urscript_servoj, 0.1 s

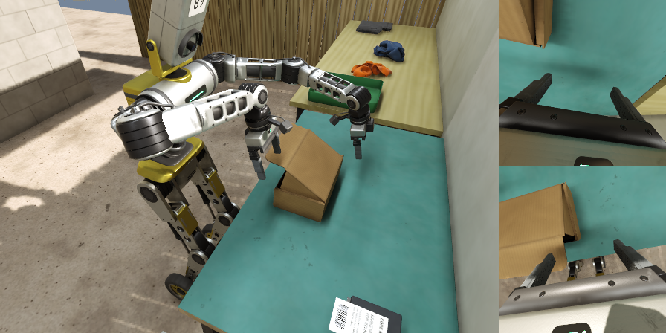R joints 121 35 -106 115 -78 77 77, 411 -97 214, 23 5 -97, 1 -100 -5, 110. L joints 88 26 -88 55 71 -84 32, 635 259 107, 23 22 -95, -6 98 21, 110. Torso joints 423. Base. Camera 640 -700 745, -33 69 -65, 90 43 -1
servoj([2.1200, 0.6184, -1.8429, 2.0116, -1.3643, 1.3415, 1.3429]) # right
rq_move(0) # right
servoj([1.5352, 0.4558, -1.5397, 0.9573, 1.2315, -1.4692, 0.5513]) # left
rq_move(1) # left
set_torso([0.423])
set_base([0.000, 0.000, 0.0000])

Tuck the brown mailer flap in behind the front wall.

servoj([2.1354, 0.5242, -1.8165, 1.9459, -1.3028, 1.4002, 1.3513]) # right
servoj([1.5373, 0.4514, -1.5417, 0.9548, 1.2268, -1.4715, 0.5551]) # left
rq_move(0) # left
